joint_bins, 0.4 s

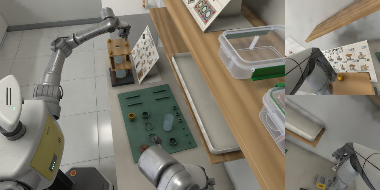R joints 92 58 -47 87 -107 96 -135, 658 -169 529, 0 0 -100, 100 0 0, 104, tips 9 -10 133, 25 112 135, 7 113 135, -11 113 131. L joints -25 83 44 92 66 -78 33, 407 822 373, 0 0 -100, -73 -68 0, 0, tips 22 -47 87, 19 -50 134, 7 -47 80, -10 -43 72. Torso joints 796. Base. Camera 510 -342 1200, 1 62 -78, 100 -1 0

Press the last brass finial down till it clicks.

128 128 128 128 128 128 128 255 128 128 128 128 128 128 128 128 128 128 128 128 103 100 168 178 121 102 139 0 128 128 128 128 128 128 128 128 128 128 128 128 128 128 128 128
